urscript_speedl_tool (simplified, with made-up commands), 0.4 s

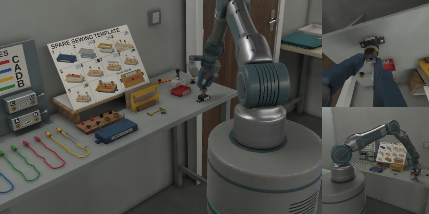R 167 748 1754, -21 90 38, -97 -14 -22, 27. Camera 832, -2 44 90, 100 4 0

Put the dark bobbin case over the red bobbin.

speedl(in_tool([0.005, -0.001, 0.007, 0.00, 0.00, 0.00]), a=5)
rq_move(206)
